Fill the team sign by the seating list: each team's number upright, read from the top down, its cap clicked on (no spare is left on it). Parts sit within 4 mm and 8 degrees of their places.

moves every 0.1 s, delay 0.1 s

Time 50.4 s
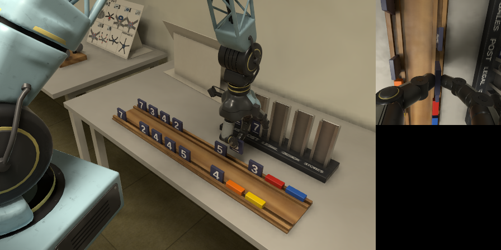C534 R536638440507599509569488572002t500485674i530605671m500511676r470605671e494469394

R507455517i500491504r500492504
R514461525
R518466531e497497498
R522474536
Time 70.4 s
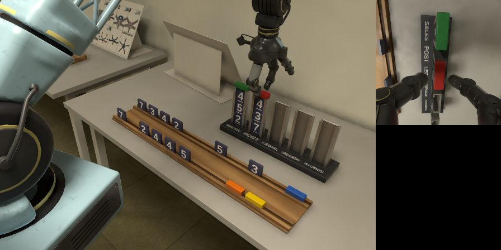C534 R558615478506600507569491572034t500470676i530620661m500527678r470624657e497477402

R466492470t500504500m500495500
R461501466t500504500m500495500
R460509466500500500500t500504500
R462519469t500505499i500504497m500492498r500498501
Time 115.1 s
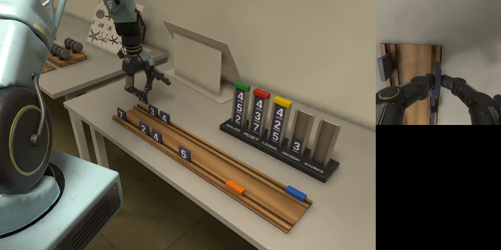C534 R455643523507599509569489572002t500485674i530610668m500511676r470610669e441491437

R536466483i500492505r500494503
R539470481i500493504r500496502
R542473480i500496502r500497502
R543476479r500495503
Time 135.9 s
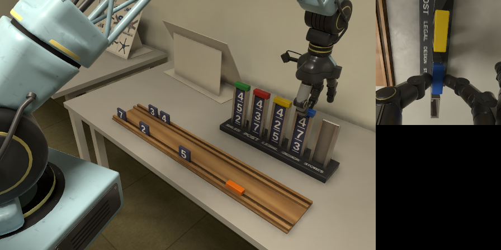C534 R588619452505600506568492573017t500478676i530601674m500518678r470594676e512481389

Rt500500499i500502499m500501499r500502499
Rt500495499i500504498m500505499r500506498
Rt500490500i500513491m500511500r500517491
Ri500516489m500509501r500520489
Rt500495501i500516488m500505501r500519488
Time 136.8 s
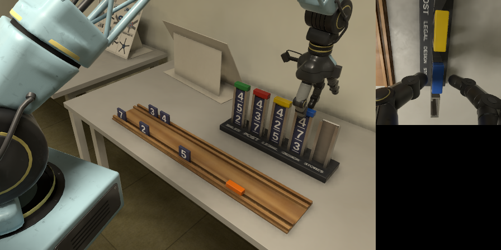C534 R588619452505600506568492573035t500470676i530620661m500528678r470622660e512481389

Rr500503497
Rr500503497
R500497500r500503497
R500492500r500503497
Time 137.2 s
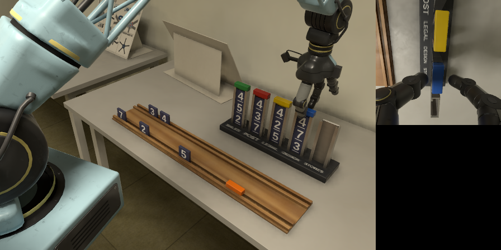C534 R588619452505600506568492573034t500470676i530624657m500528678r470619662e512481389

R494486501r500503497
R483482503r500503497
R470482507t500504500m500496500r500507494
R458486510500501499500t500506500m500495500r500508493
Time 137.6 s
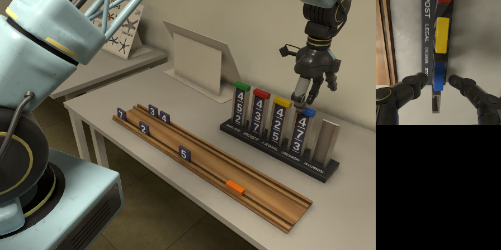C534 R585614453505600507568492573034t500470676i530625657m500528678r470617664e509477388

R452492512m500495500e474479500
R450497512500500500500t500507498i500498502m500490497r500503497e476482501
R450500512t500501500i500500499m500498500r500504497
R450502514r500505496
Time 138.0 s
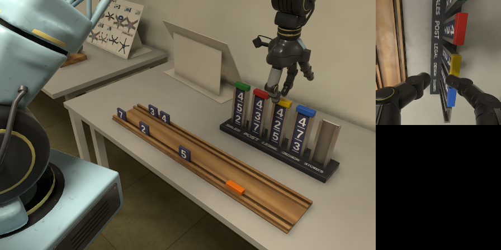C534 R565610458507600507569490572022t500476676i530625657m500521678r470621660e497468389

R450504515500500500500i500501499r500504496
R451506515i500503497
R452508516i500503497r500501499
R452510517i500504496r500504496
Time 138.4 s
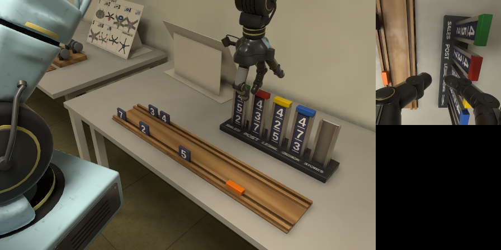C534 R544611464507599508569490572021t500476676i530622660m500521678r470622659e486463392

R453512518r500504496
R454513518501500500500
R454515519
R455516520r500504496
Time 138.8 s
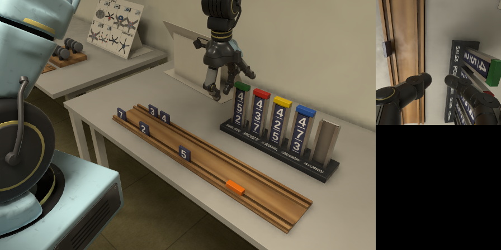C534 R523616471507599508569489572022t500476676i530621660m500521678r470622659e477463399

R456518521
R458520521
R459522522
R461524523
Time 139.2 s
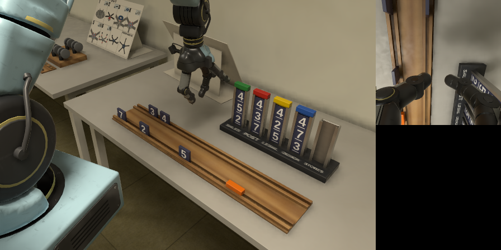C534 R504624480507599508569489572022t500476676i530621660m500521678r470622660e468466408

R463525525501500499500
R464527525
R467527524
R473525522
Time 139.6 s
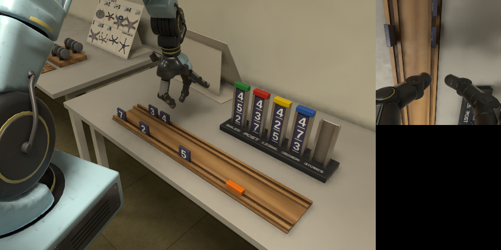C534 R487635491508599508569489572022t500476676i530621660m500521678r470622660e459474420

R480521518
R486516513
R492509508
R497503503
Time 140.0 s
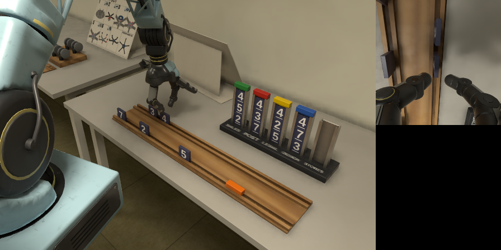C534 R478645499508599508569489572022t500476676i530621660m500521678r470622660e453482429

hold
hold
R499511500t500501500i500503497m500499500r500503497
R499521501t500505498i500502498m500492497r500502498
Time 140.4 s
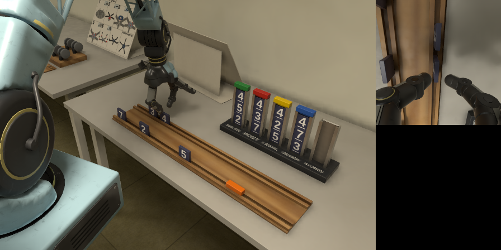C534 R477646500508599509569488572022t500476676i530621660m500521678r470622660e453483429

R499523501t500502500i500504497m500498500r500503497
R500516500t500504500m500497500
R500508499t500503501m500498502
Rt500504500m500496500
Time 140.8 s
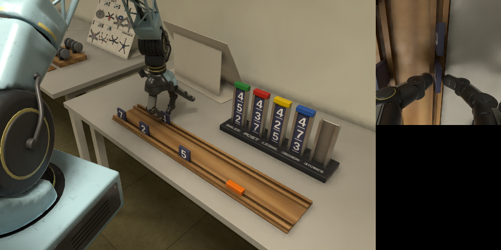C534 R477654500508599508569489572015t500479675i530623659m500518678r470621661e454488433

Rt500505500m500495500
Rt500505500m500494500
Rt500504500
R500499500t500505498i500499501m500492496r500503497
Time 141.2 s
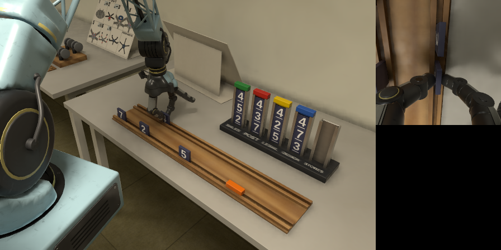C534 R477655500508599509569488572007t500483676i530625657m500513678r470621661e454489434

R500494500t500513494i500494505m500478489r500500499
R501486500t500521489i500493506m500467480r500496503
R505477496t500522488i500493506m500466479r500494505
R510470491t500523489i500492506m500465480r500495504
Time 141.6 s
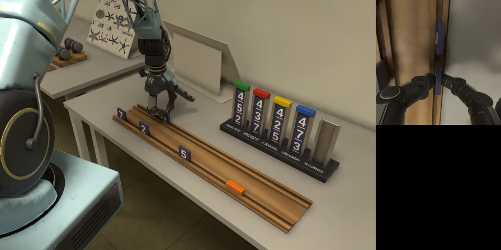C534 R477652500508599509569488572003t500485675i530620661m500511678r470616664e454487432

R518465486i500492506r500496503
R526464481t500522489i500492506
R532466478i500492505r500497502
R535470477i500492505
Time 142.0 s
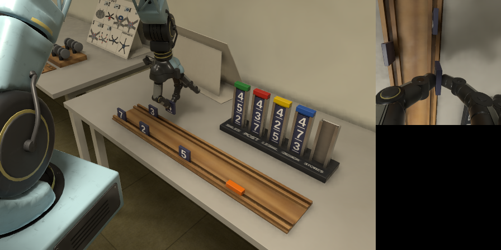C534 R484638494508599509569488572002t500486675i530612668m500511677r470610669e457476423

R537473476
R539476476i500494503r500499500
R541478475
R541480475i500496502r500497502
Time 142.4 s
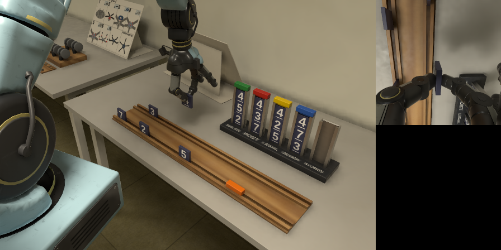C534 R500626484508599509569488572002t500486675i530603673m500511677r470608670e465467411

R541482475i500496502r500494503
R542483475
R543485476i500497501r500497501
R544486476i500498501r500496502e523496478
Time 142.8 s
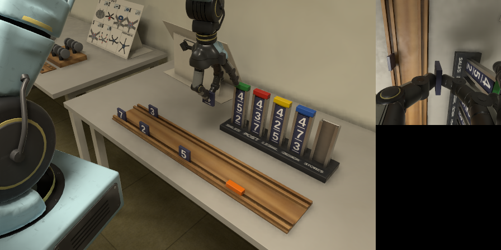C534 R518618473508599509568488572002t500486675i530598675m500511677r470602673e474462400

R544487476i500498501r500495502
R544488475
R544489476
R545490477i500499500r500498501
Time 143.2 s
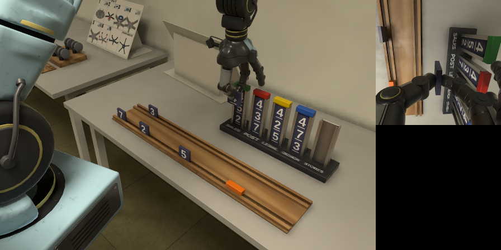C534 R537612463508599509569488572002t500486675i530596676m500511677r470597675e483461391

R546492477
R546493478
R546494478
R547494478
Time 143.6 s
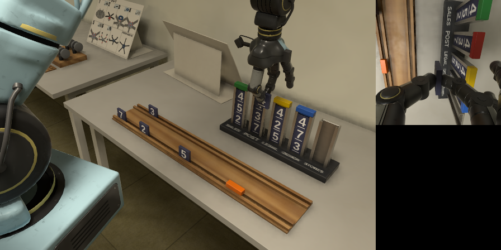C534 R557608453507599509569488572002t500486675i530594676m500511677r470595676e492462385

R547495479
R548497481
R548499483
R548501485
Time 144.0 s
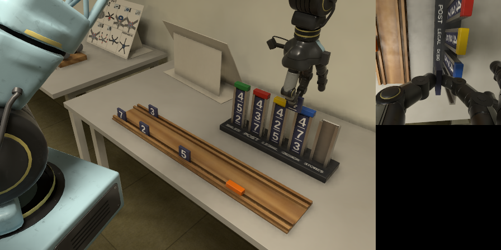C534 R578606444507599509569489572002t500486675i530595676m500511677r470595676e502466380

R544502488
R538504492
R529505496
R519504499
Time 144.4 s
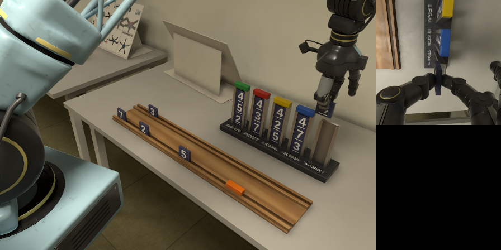C534 R597607439507599509569489572002t500486675i530595676m500511677r470595676e512474378

R510501500
R503500500
hold
hold
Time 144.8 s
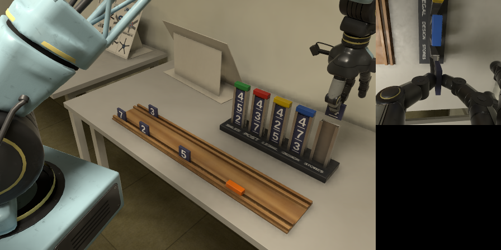C534 R602608438508599509569489572002t500486675i530595676m500511677r470595676e516477378

R498507500
R498515501499500500500
R498517501
R499515500t500517492m500473486
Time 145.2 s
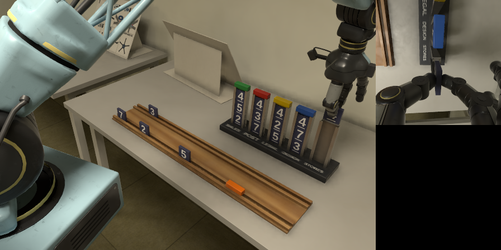C534 R602612439507599508569489572002t500486675i530595676m500511677r470595676e516479379

R499515499t500506498m500490496
R500517500t500499500m500500501
R500511500m500501500
R500503500t500499499
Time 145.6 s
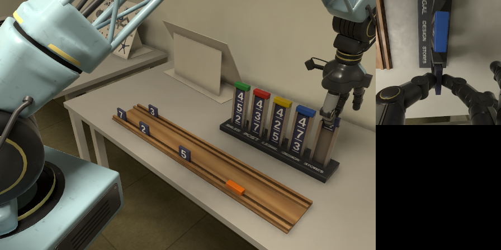C534 R602619439507599508569489572006t500484675i530595676m500513678r470595676e518482381

Rm500500499
Rt500498499m500502499
Rt500493500i500510495m500508499r500510495
Rt500491501i500517491m500509500r500519490
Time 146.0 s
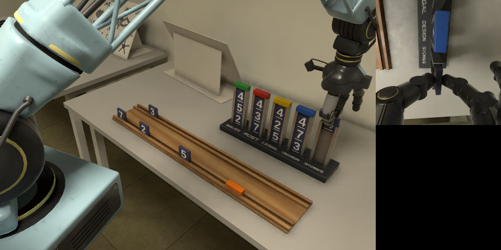C534 R602619439508599508569489572009t500483675i530595676m500515678r470595676e518482381

Rt500494501i500517490m500506501r500519489
Rt500498501i500516489m500502501r500515490
Ri500514489
Ri500511492r500506495
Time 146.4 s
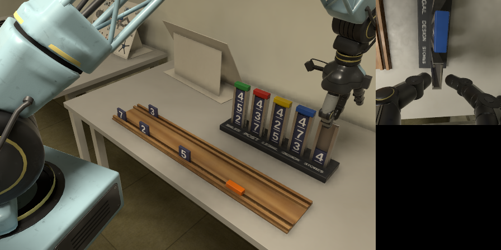C534 R602619439508599508569489572023t500476676i530615664m500522678r470615665e518482381

Ri500507495r500505496
Rr500505496
R500496500
R500491500r500504496
